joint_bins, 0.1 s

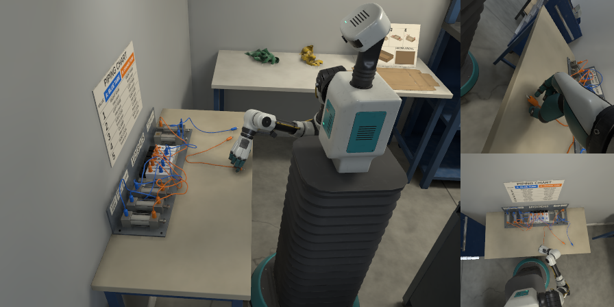R joints -13 23 131 47 -82 -56, 342 -207 875, 24 -8 -97, 33 95 0, 14, tips 15 27 124, 15 67 125, 6 44 74, -10 40 66, -22 39 59. Torso joints 399. Base. Camera 467 962 1864, -6 -79 -61, -100 6 2

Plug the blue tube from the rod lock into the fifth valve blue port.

128 128 127 128 128 127 36 128 128 128 128 128 128 128 128 128 128 128 128 128 128 128 128 128 128 128
